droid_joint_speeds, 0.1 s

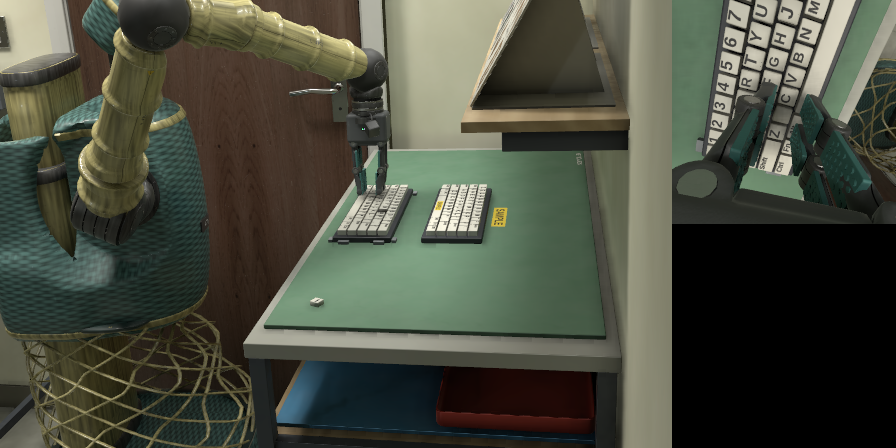R joints 154 29 39 116 -45 -70 146, 605 -140 56, -1 -7 -100, -100 9 0, 26. Torso joints 360. Base. Camera 805 -1936 600, -14 93 -33, 99 13 -7

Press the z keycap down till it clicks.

[-0.02, -0.01, 0.00, -0.02, 0.00, 0.00, -0.01, 1.00, 0.000, 0.000, 0.000, 0.00]
